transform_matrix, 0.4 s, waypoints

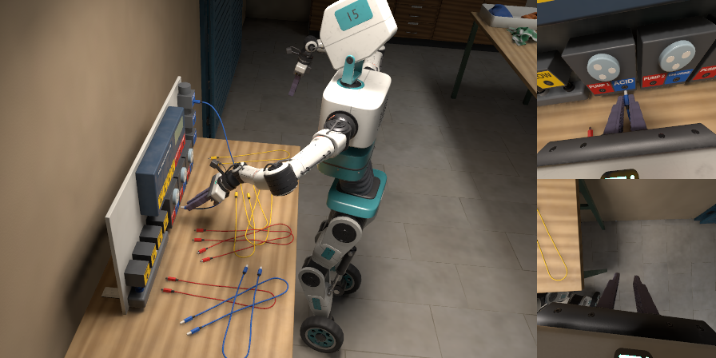R 415 -439 191, 25 2 -97, 10 -100 0, 32. L 523 418 78, 72 21 -67, 28 -96 0, 12. Base. Camera -196 1679 1274, 25 -76 -59, -93 -35 6
right matrix: 0.964 0.100 0.246 0.415 0.097 -0.995 0.025 -0.439 0.247 0.000 -0.969 0.191; gripper: 0.032
left matrix: 0.639 0.283 0.716 0.523 0.187 -0.959 0.212 0.418 0.746 -0.001 -0.666 0.078; gripper: 0.012
base: 0.000 0.000 0.000

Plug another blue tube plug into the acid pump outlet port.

left matrix: 0.639 0.283 0.715 0.537 0.187 -0.959 0.212 0.424 0.746 -0.001 -0.666 0.076; gripper: 0.000
